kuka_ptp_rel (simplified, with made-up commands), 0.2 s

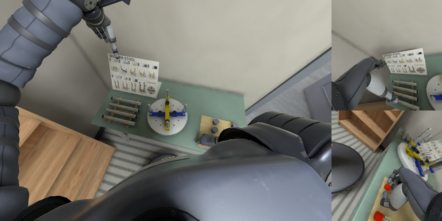R joints -45 32 2 93 85 -35 -95, 170 -324 4, 4 -3 -100, 59 81 0, 14, tips 17 27 107, 18 67 107, 6 43 74, -10 40 66, -21 40 59. L joints 87 17 -67 91 52 -97 63, 603 24 539, 0 0 -100, -100 0 0, 96, tips 15 12 123, 21 -106 124, 4 -106 125, -13 -107 122, -28 -104 102. Torso joints 846. Base. Head -20 62. Camera 111 -22 820, 44 -16 -88, -34 -94 0

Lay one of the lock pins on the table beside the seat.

R: GRIP(6.2)
R: SET_thumb({thumb_x 0.0, thumb_y 2.6, thumb_z -0.1})
R: SET_index({index_x 0.0, index_y -2.6, index_z 0.5})
L: PTP_REL {A1 0.01, A2 -0.04, A3 -0.01, A4 -0.06, A5 -0.01, A6 0.00, A7 -0.01}
